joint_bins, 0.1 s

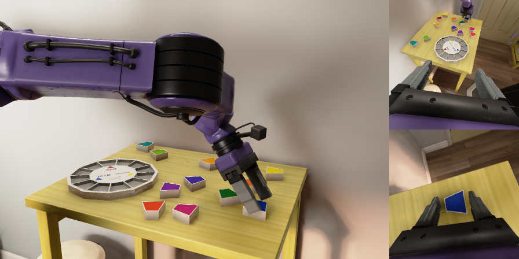R joints 99 89 59 96 25 103 91, 377 -635 34, -18 -53 -83, -95 32 0, 62. L joints 111 58 71 119 127 45 -68, 448 36 250, 4 -83 -56, -100 1 -10, 94. Torso joints 706. Camera -326 -632 382, 95 19 -27, 20 -98 0

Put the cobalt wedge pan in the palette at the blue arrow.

128 128 128 128 128 128 128 168 128 128 128 128 128 128 128 255 128
